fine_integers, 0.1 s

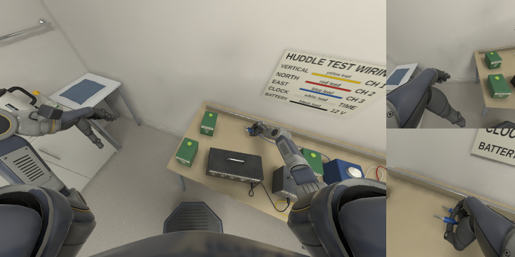R 586 -394 47, 17 38 -91, 91 -41 0, 2, tips 18 34 106, 18 58 108, 6 45 63, -10 42 57, -22 41 52. L 373 302 390, 0 -34 -94, -100 1 0, 96, tips 15 12 123, 21 -106 124, 4 -106 125, -13 -107 122, -28 -104 102. Base. Camera 107 -2 766, 58 -1 -81, -2 -100 0
58633,-39380,4674,-24043,-15490,-5287,227,1772,3396,10586,1833,5781,10791,613,4466,6334,-1022,4181,5713,-2159,4146,5169,37278,30158,38957,20286,-20400,3549,9600,1505,1199,12309,2110,-10566,12423,400,-10620,12530,-1254,-10690,12154,-2815,-10437,10222,0,0,0

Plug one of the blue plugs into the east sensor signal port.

58536,-38112,8043,-24040,-15488,-5282,40,1874,4147,10286,2031,4990,10396,614,4469,6326,-1023,4278,5613,-2103,4092,5188,37248,30163,38967,20293,-20411,3550,9600,1505,1198,12309,2110,-10566,12424,400,-10620,12530,-1254,-10690,12154,-2815,-10437,10222,-4,-3,-2
